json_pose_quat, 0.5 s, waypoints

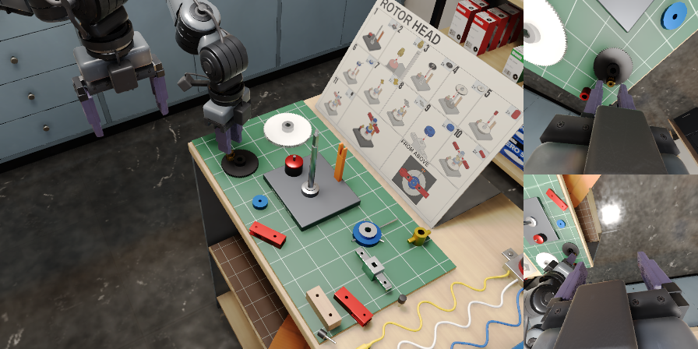R 391 29 1127, 0 0 -100, 0 -100 0, 94. L 313 227 907, 0 0 -100, 49 -87 0, 29. Base. Camera 979 -54 1619, -58 31 -75, 48 88 0
{"right": {"position": [0.391, 0.029, 1.127], "rotation": [0.000, 1.000, 0.000, 0.000], "gripper": 0.094}, "left": {"position": [0.313, 0.227, 0.907], "rotation": [0.000, 0.967, 0.253, -0.001], "gripper": 0.029}, "base": [0.000, 0.000, 0.000]}

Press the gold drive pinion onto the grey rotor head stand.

{"left": {"position": [0.312, 0.226, 0.900], "rotation": [0.001, 0.966, 0.259, -0.001]}}
